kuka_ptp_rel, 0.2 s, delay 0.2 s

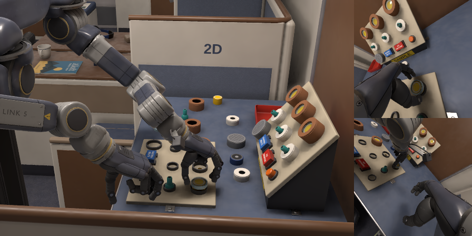R joints 94 103 -110 136 63 -34 35, 341 -252 131, 0 0 -100, 94 34 0, 68, tips 15 5 124, 24 88 126, 6 88 126, -10 40 66, -22 39 59. L joints -7 51 -66 80 9 -102 86, 484 -61 50, 0 1 -100, -94 -34 0, 56, tips 15 -11 124, 24 -82 125, 6 -82 125, -10 -41 58, -22 -40 52. Torso joints 620. Base. Camera 490 -989 699, -6 89 -46, 100 7 0

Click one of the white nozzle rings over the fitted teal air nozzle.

R: PTP_REL {A1 0.19, A2 0.10, A3 -0.05, A4 0.00, A5 0.17, A6 0.21, A7 -0.24}
R: GRIP(67.9)
L: PTP_REL {A1 1.78, A2 2.28, A3 0.62, A4 -3.06, A5 1.66, A6 1.42, A7 -0.19}
L: GRIP(74.4)
L: SET_ring({ring_x 0.0, ring_y -0.4, ring_z 1.5})
